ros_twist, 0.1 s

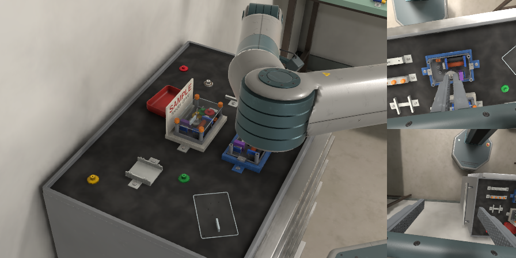R 471 -224 416, 0 0 -100, 0 100 0, 128. L 481 293 76, 0 0 -100, -9 100 0, 8. Base. Camera 121 1153 858, 38 -65 -66, -85 -53 3

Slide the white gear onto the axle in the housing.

right_twist: {linear: {x: 0.002, y: -0.004, z: -0.001}, angular: {x: 0.00, y: 0.00, z: 0.00}}
right_gripper: {position: 0.128}
left_twist: {linear: {x: 0.000, y: 0.000, z: 0.000}, angular: {x: 0.00, y: 0.00, z: 0.00}}
left_gripper: {position: 0.006}
cmd_vel: {linear: {x: 0.000, y: 0.000}, angular: {z: 0.00}}
